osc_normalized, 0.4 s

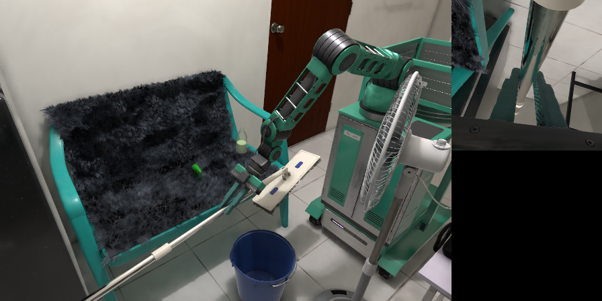R 1009 -169 555, 73 -3 -68, -9 99 -14, 21. Camera 1495 494 1331, -50 -68 -53, -81 59 0

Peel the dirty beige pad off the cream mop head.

[0.004, -0.003, 0.002, 0.002, -0.003, 0.005, 1.00]
